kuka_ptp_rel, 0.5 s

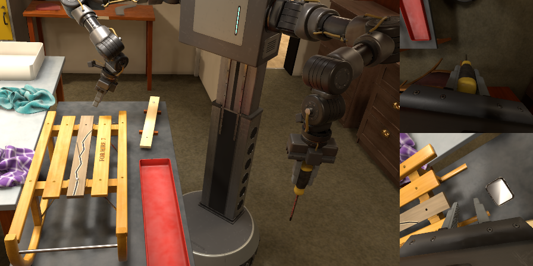R joints 79 47 -124 128 -79 -49 57, 366 -398 959, 26 -30 -92, -85 -52 -7, 34. L joints 112 60 -122 87 -78 11 147, 501 527 1137, 0 0 -100, -53 85 0, 29. Torso joints 916. Base. Camera 1308 718 1744, -71 -45 -54, -58 81 8

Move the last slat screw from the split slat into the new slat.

R: PTP_REL {A1 3.59, A2 -8.00, A3 -0.44, A4 -5.69, A5 6.48, A6 0.04, A7 -16.23}
L: PTP_REL {A1 0.20, A2 0.15, A3 0.09, A4 0.62, A5 -0.16, A6 -0.19, A7 0.44}
L: GRIP(0.2)
